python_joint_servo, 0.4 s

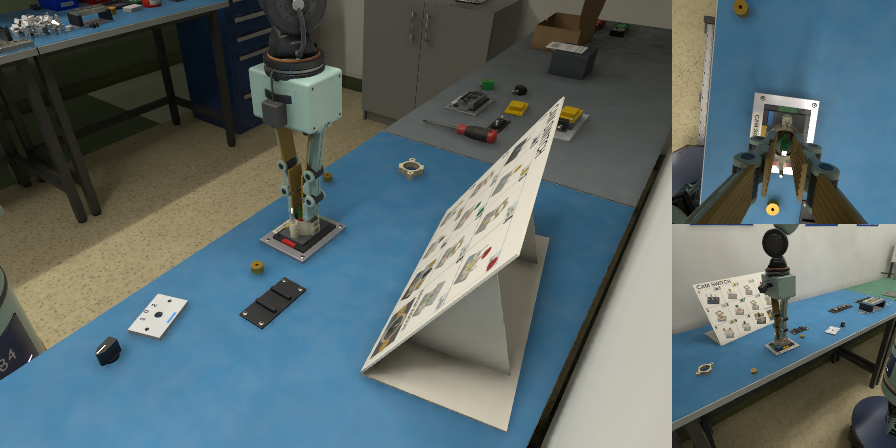R joints -23 27 120 1 33 -38, 612 248 74, 0 1 -100, 87 -50 0, 20. Torso joints 46. Base. Camera 764 -453 553, -11 80 -59, 99 13 -1
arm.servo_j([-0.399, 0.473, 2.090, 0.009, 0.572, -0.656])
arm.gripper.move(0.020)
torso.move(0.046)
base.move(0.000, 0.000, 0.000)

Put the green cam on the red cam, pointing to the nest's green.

arm.servo_j([-0.399, 0.474, 2.091, 0.010, 0.570, -0.665])
arm.gripper.move(0.035)
